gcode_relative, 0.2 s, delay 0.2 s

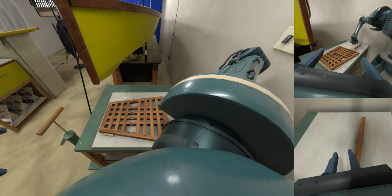R 98 -525 85, -36 -64 -68, -87 49 0, 30. L 446 97 294, -25 -97 -7, -94 26 -21, 110. Base. Head -53 43. Camera 79 -66 571, 44 -58 -69, -80 -60 0

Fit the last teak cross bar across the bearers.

T1 G91 G1 X-33.3 Y-8.3 Z-3.4 A-0.6 B0.6 C-8.2 S30.0
